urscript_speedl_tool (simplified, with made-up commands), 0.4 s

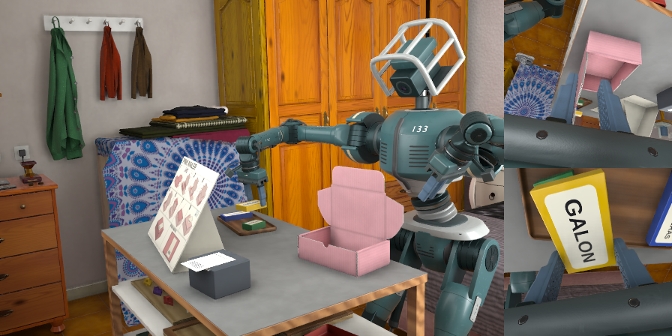R -3 411 1764, 12 99 12, -67 -1 75, 57. L 425 291 1242, -37 82 44, -77 0 -64, 24. Base. Camera 503, -1 16 99, 100 5 0

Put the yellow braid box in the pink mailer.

right: speedl(in_tool([0.108, -0.245, -0.052, 0.01, 0.00, 0.02]), a=5)
right: rq_move(127)
left: speedl(in_tool([0.000, 0.000, 0.000, 0.00, 0.00, 0.00]), a=5)
left: rq_move(198)
set_base([0.000, 0.000, 0.000])
